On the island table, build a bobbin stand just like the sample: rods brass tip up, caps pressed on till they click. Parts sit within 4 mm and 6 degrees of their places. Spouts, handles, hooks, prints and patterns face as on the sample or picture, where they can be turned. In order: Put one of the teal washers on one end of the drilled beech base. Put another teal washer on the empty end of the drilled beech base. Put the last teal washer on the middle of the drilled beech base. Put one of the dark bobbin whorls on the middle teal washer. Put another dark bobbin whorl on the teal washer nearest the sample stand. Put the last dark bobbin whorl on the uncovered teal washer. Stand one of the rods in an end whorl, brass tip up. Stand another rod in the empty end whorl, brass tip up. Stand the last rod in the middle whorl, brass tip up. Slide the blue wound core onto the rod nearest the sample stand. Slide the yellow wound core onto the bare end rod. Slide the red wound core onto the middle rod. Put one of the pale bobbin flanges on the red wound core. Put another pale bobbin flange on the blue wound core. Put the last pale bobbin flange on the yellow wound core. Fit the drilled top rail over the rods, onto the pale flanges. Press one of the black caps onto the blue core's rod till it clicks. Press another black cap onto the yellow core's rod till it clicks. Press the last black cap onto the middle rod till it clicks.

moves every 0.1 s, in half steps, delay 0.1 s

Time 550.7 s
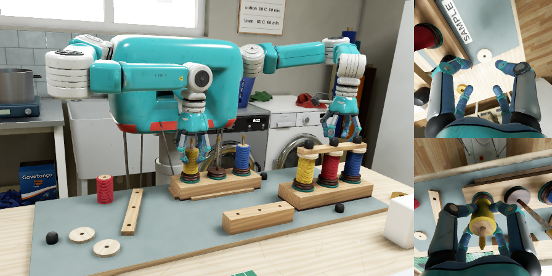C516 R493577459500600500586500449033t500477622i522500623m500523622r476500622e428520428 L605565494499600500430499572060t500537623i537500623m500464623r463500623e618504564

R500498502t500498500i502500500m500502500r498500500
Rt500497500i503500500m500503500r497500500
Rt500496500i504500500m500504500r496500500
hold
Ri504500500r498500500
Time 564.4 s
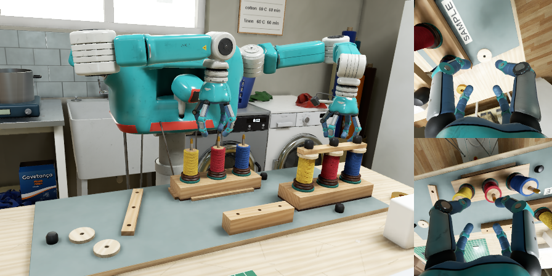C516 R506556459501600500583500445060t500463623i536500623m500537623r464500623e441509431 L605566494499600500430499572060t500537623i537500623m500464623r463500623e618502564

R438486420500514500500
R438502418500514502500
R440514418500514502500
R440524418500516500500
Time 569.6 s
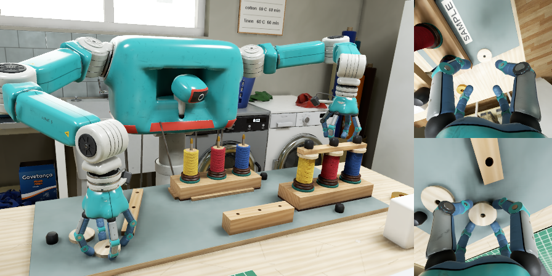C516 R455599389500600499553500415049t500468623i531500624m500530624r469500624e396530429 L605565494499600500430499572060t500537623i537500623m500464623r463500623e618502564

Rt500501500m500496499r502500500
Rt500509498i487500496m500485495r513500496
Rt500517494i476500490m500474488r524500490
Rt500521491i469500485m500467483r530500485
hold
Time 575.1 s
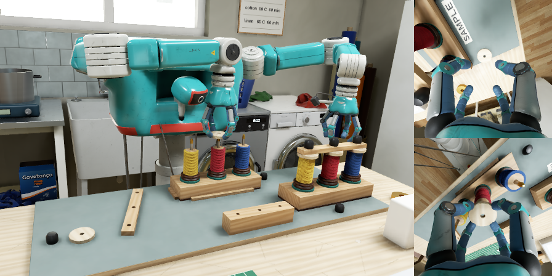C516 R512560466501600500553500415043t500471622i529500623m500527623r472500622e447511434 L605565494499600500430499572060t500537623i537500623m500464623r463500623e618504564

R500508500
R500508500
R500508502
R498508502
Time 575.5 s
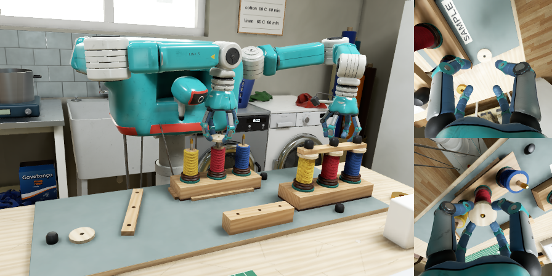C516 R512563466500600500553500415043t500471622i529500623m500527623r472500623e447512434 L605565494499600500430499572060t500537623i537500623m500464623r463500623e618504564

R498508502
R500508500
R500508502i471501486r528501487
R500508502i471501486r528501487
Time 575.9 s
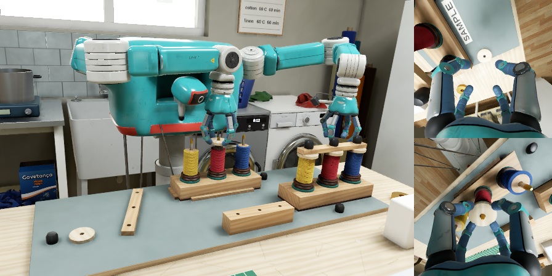C516 R512565466500600500553500415043t500471622i529500623m500527623r472500623e447513434 L605565494499600500430499572060t500537623i537500623m500464623r463500623e618504564

R500508502i471501486r528501487
R498508500i471501486r528501487
R498508502i471501486r528501487
R500508502i471501486r528501487
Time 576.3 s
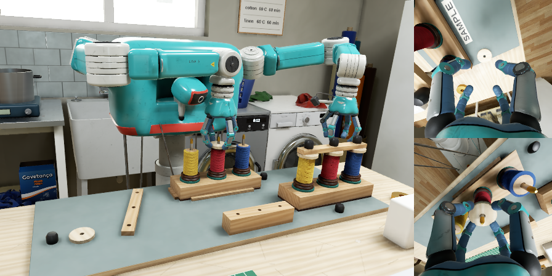C516 R512568466500600500553500415043t500471622i529500623m500527623r472500623e447515434 L605565494499600500430499572060t500537623i537500623m500464623r463500623e618504564

R500506502i471501486r528501487
R500498502i471501486r528501487
Ri471501486r528501487
Ri471501486r528501487
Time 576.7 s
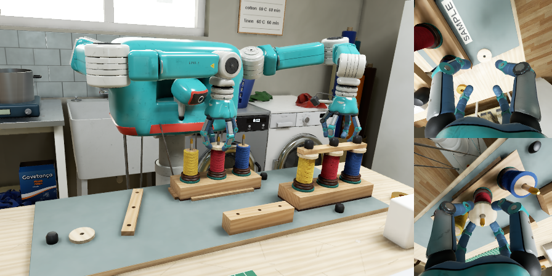C516 R512568466501600500553500415043t500471622i528500623m500527623r472500623e447515434 L605565494499600500430500572060t500537623i537500623m500464623r463500623e618504564

R498498500i471501486r528501487
Ri471501486r528501487
Ri471501486r528502487
Rt500515494i477501490m500476490r522501491
Rt500505499i492500498m500492498r508500498
R500496502t500499500i501500500m500501500r499500500
R500494502t500498500i502500500m500502500r498500500
R500494502t500500499i499500500m500500499r500500499 L500500502
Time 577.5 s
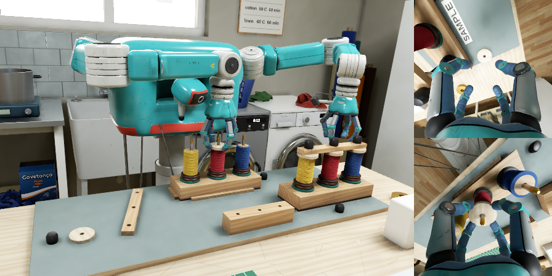C516 R512568466501600500553500415045t500470623i529500623m500528624r471500623e447515434 L605565494499600500430499572060t500537623i537500623m500464623r463500623e618504564

R498484502t500499500i501500500m500500499r499500500 L500510502500496500500
R496472500t500495500i505500500m500507500r495500500 L500526502500492500500
R490454492498498500500t500493501i507500500m500509500r493500501 L500552502500486500500
R478440481498496500500t500495500m500508500r494500500 L502572504500480500500
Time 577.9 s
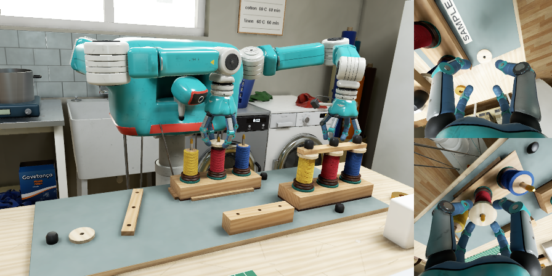C516 R511565466501600500553500415050t500467623i532500623m500530623r469500623e446513434 L605569494499600500428499570060t500537623i537500623m500464623r463500623e618505564

R457442465500494500500t500499500i503500500m500503500r497500500 L502580504500478500500
R439456446500492500500t500501500 L502576504500480498500
R428476436500490502500 L500554502498486498500
R422492432500488502500 L500532502498494500500
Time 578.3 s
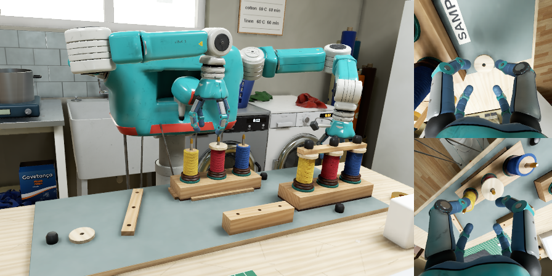C516 R503554458501600500557499418061t500463623i537500623m500537623r463500623e436508430 L606586494500600501419499558060t500537623i537500623m500464623r463500623e619511562

R422510430500488500500 L500514502
R424522430500488500500 L498502500500500500500
R424532432500490500500
R426538434500490500500
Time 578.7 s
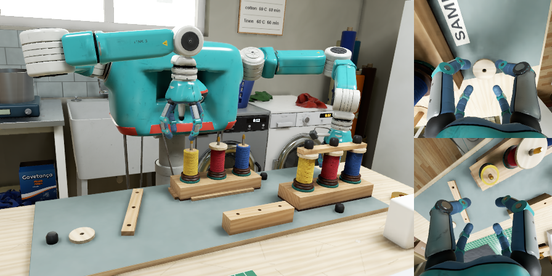C516 R486556442500600500564500423060t500463623i537500623m500537623r463500623e416511426 L606591494500600500417500556060t500537623i537500623m500464623r463500623e619514561

R428542436500490500500 L500496502
R430544436500490500500e422514512
R430548436500490502500
R432550438500490500500
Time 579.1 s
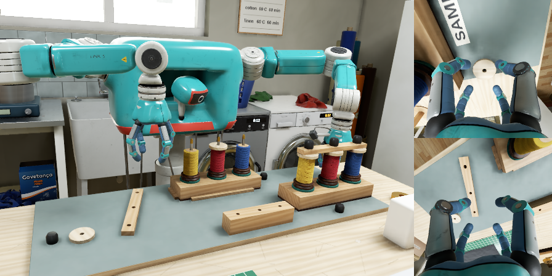C516 R469565427500600500570500428060t500463623i537500623m500537623r463500623e397515428 L606590494500600500417500556060t500537623i537500623m500464623r463500623e619513561

R432552438500490500500
R432550436500490500500
R432550438500490500500
R433548440498490500500
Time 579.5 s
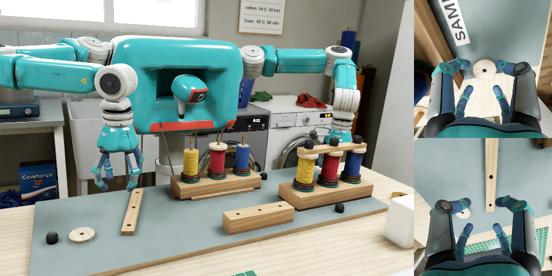C516 R454577413500600500575500434060t500463623i537500623m500537623r463500623e384519432 L606591494500600500417500556060t500537623i537500623m500464623r463500623e619513561

R443544449498490500500
R455538461500492500500
R471530475
R486520488
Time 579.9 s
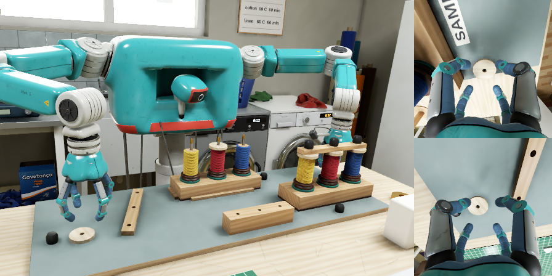C516 R441588401500600500580500440060t500463623i537500623m500537623r463500623e378523435 L606591494500600500417500556060t500537623i537500623m500464623r463500623e619513561

R496510496
hold
hold
hold
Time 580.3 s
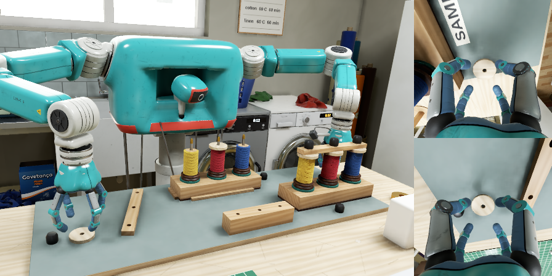C516 R439591399499600500580500440060t500463623i537500623m500537623r463500623e377524435 L606591494500600500417500556060t500537623i537500623m500464623r463500623e619513561

L500510504
L502522506
L502530506
L500530504
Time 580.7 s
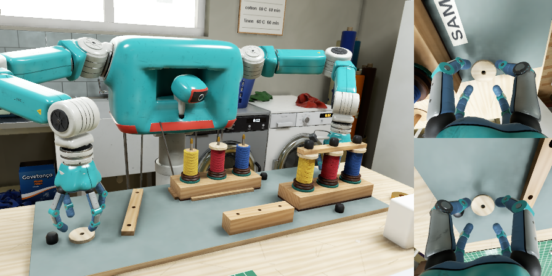C516 R439591399499600500580500440060t500463623i537500623m500537623r463500623e377524435 L607594495500600500417500556060t500537623i537500623m500464623r463500623e619514561

L500522504
L500512502
hold
L500506502m500499501
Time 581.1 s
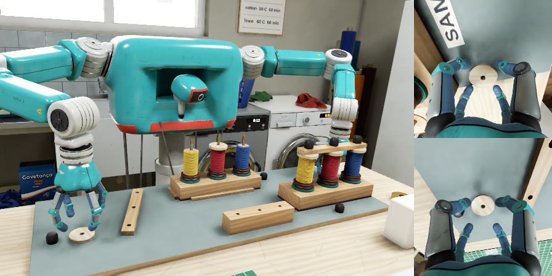C516 R439591399500600500580500440060t500463623i537500623m500537623r463500623e377524435 L607598495500600500417500556059t500537623i537500623m500464622r463500623e619516560

hold
hold
Li500500501m500498501
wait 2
L500502502m500498502
L500498502t500496500i496500501m500503501r505500500
Lt500495500i495500500m500504501
Lt500495500i494500500m500505500r505500500
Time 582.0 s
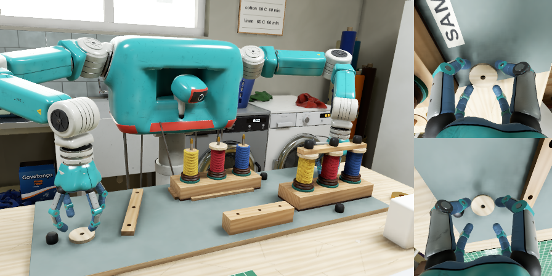C516 R439591399500600500580500440060t500463623i537500623m500537623r463500623e377524435 L607598495500600500417500556057t500535623i536500624m500465623r465500623e619516560

L498498502t500495500i494500500m500506500r505500500
Lt500495500i494500500r505500500
Lt500495500i494500500m500506500r505500500
Lt500499500i499500500m500506500r501500500
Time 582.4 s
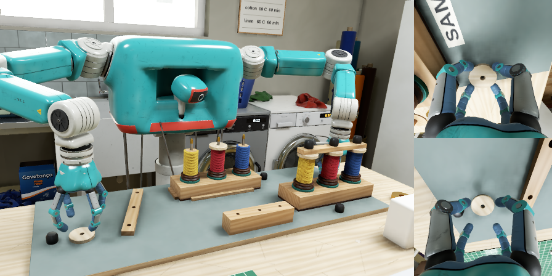C516 R439591399500600500580500440060t500463623i537500623m500537623r463500623e377524435 L607598495500600500417500556050t500530623i531500624m500467624r469500623e619516560

Lm500506499
Lt500494498i491500497m500508497r508500497
Lt500485495i479500492m500518493r520500493
Lt500478491i470500486m500527488r529500487
Lt500478490i469500484m500529486r531500485
hold
hold
Li470500485
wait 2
L500490502
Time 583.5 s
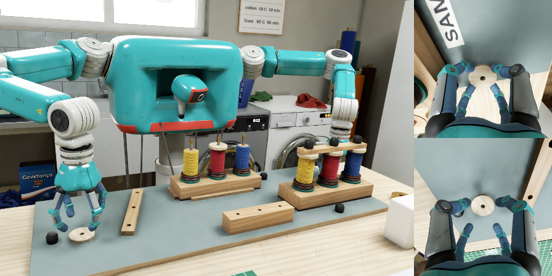C516 R439591399500600500580500440060t500463623i537500623m500537623r463500623e377524435 L607598495500600500417500556043t500528623i528500623m500471623r472500623e619516560

L496480500
L484470496
L468462493
L446456489
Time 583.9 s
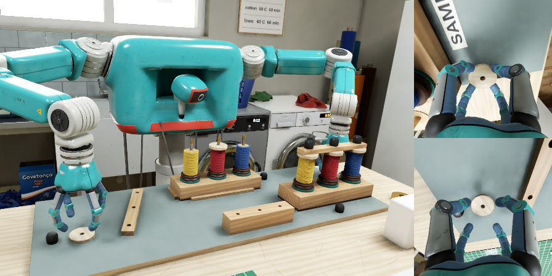C516 R439591399499600500580500440060t500463623i537500623m500537623r463500623e377524435 L604593495500600500417500556043t500528623i528500623m500471623r472500623e619515560

L430450482
L418448480
L413446478
L411444476
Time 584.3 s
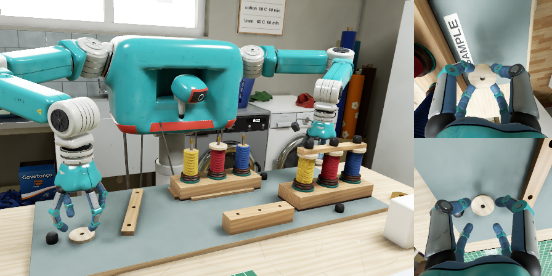C516 R439591399499600500580500440060t500463623i537500623m500537623r463500623e377524435 L588583490500600500417500556043t500528623i528500623m500471623r472500623e619513555

L411446478e488492432
L411444478
R498498502 L411444478500500500500
L411446478
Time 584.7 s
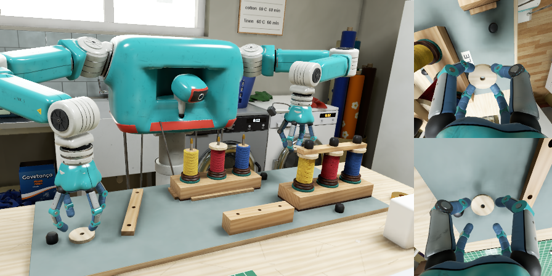C516 R439591399500600500580500440060t500463623i537500623m500537623r463500623e378524435 L568571484500600500417500556043t500528623i528500623m500471623r472500623e617512540

L411444476
L413446476
L415448478500500500500
L424454482
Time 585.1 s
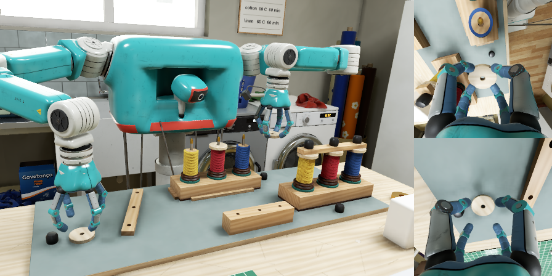C516 R439591399499600500580500440060t500463623i537500623m500537623r463500623e377524435 L548559479499600500417500556043t500528623i528500623m500471623r472500623e609510521

L436462484
L456476489
L474488495
L488494500i470501485r530501485
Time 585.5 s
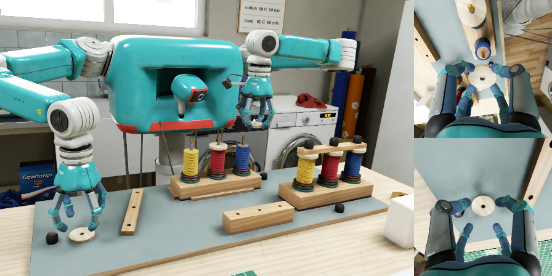C516 R439591399500600500580500440060t500463623i537500623m500537623r463500623e377524435 L536553475500600500417499556043t500528623i528500623m500471623r472500623e600506509

Li470501485r530501485
Li470501485r530501485
Li470501485r530501485
Li470501485r530501485
Li470501485r530501485
Li470501485r530501485
Li470502485r530502485
L500498502500500498500i470502485r530502485
Li470502485r530502485
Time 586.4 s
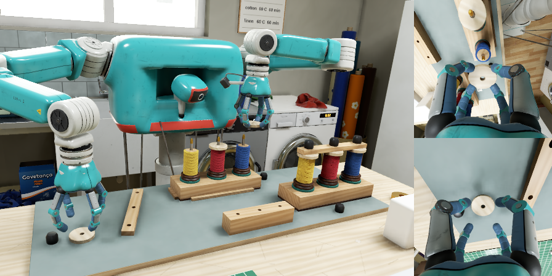C516 R439591399500600500580500440060t500463623i537500623m500537623r463500623e377524435 L535553475499600500417499556043t500528623i528500623m500471623r472500623e599506508

L498498500i470502485r530502485
L496500500i470502485m500528487r530502485
L494504502i470502485r530502485
L492506502i470502485r530502485
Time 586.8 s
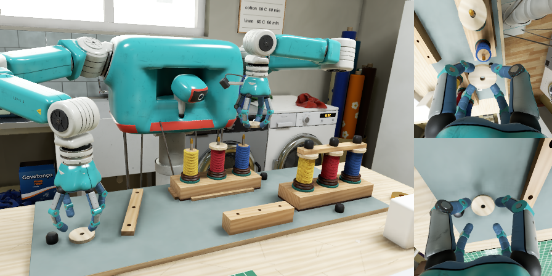C516 R439591399500600500580500440060t500463623i537500623m500537623r463500623e377524435 L535553475500600500417500556043t500528623i528500623m500471623r472500623e599506507

L492506502i470502485r530502485
L494506502i470502485r530502485
L494506502i470502485r530502485
L494506502i470502485r530502485
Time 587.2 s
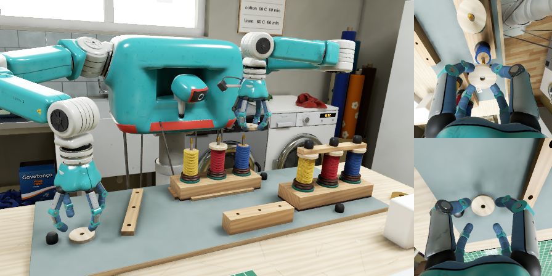C516 R439591399500600500580500440060t500463623i537500623m500537623r463500623e377524435 L534555475500600500417500556043t500528623i528500623m500471623r472500623e598507506

L492506500i470502486r530502485
L492506500t500478490i470502486r530502485
L494506502i470502486r530502485
L494506502i470502485r530502485
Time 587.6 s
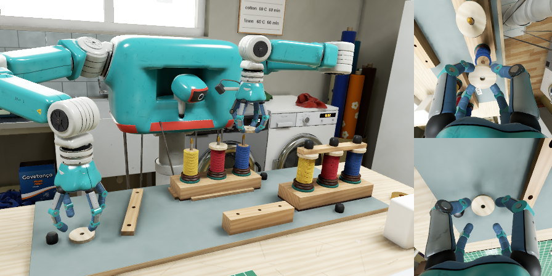C516 R439591399500600500580500440060t500463623i537500623m500537623r463500623e377524435 L532557475500600500417500556043t500528623i528500623m500471623r472500623e597508505

L494506502i470502485r530502485
L494506502i470502486r530502485
L494506502i470502486r530502485
L496508502i470502486r530502485
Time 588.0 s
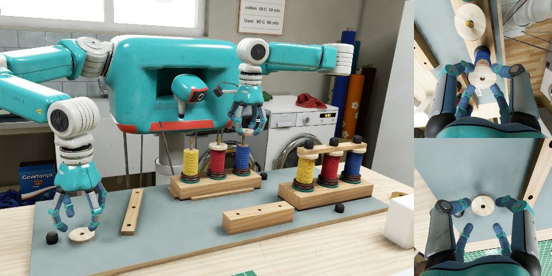C516 R439591399500600500580500440060t500463623i537500623m500537623r463500623e377524435 L531558475500600500417500556043t500527623i528500623m500471623r472500623e596509504

L500498502i470502486r530502485
L500496502i470502486r530502485
Li470502485r530502485
Li470502485r530502485
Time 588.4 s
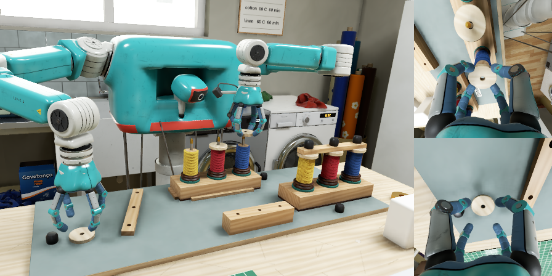C516 R439591399499600500580500440060t500463623i537500623m500537623r463500623e377524435 L531559475500600500417500556043t500527623i528500623m500471623r472500623e596510504

Li470502485r530502485
Li470502486r530502485
Li470502486r530502485
Li470502486r530502485
L496496502i470502485r530502485
Li470503485r530503485
L496496500i470503486r530503485
L498500500i470503486r530503485
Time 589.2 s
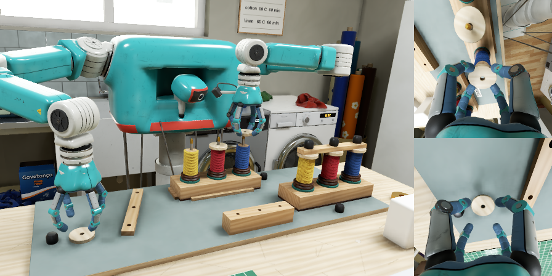C516 R439591399500600500580500440060t500463623i537500623m500537623r463500623e377524435 L530559475500600500417500556043t500527623i528500623m500471623r472500623e596510503

L498504502i470503486r530503485
L500506502i470503485r530503485
L500508502i470503485r530503485
L500508502i470503485r530503485
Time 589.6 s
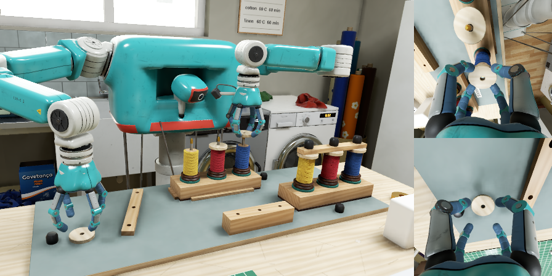C516 R439591399500600500580500440060t500463623i537500623m500537623r463500623e377524435 L530560474500600500417500556043t500527623i528500623m500471623r472500623e596510503

L498508502i470503486r530503485
L498508502i470503486r530503485
L500508502i470503485r530503485
L500508502i470503485r530503485
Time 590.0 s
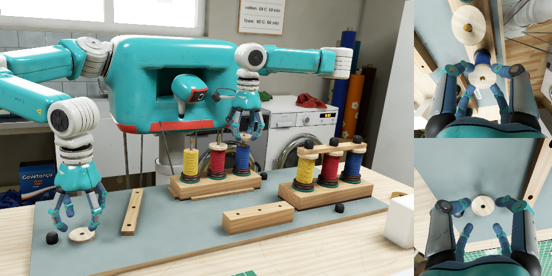C516 R439591399500600500580500440060t500463623i537500623m500537623r463500623e377524435 L530563474500600500417500556043t500527623i528500623m500471623r472500623e596512503

L500508502i470503485r530503485
L500508502i470503485r530503485
L498508502i470503485r530503485
L498508502i470503485r530503485
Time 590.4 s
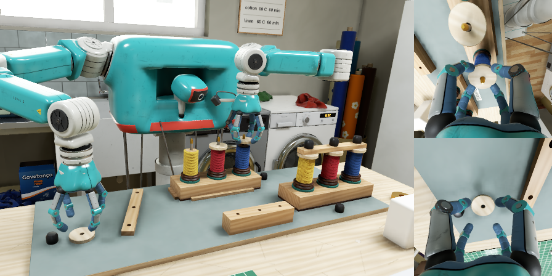C516 R439591399500600500580500440060t500463623i537500623m500537623r463500623e377524435 L530565474500600500417500556043t500527623i528500623m500471623r472500623e596513503

L500508502i470503485r530503485
L500508500i470503485r530503485
L498508500i470503485r530503485
L498508502i470503485r530503485
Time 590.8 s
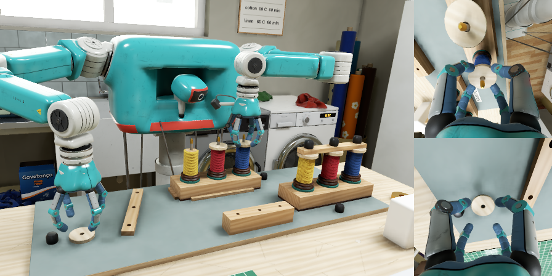C516 R439591399500600500580500440060t500463623i537500623m500537623r463500623e377524435 L530567474500600500417500556043t500527623i528500623m500471623r472500623e596515503

L500498502i470503486r530503485
Li470503486r530503485
Li470503486r530503485
Li470503486r530503485
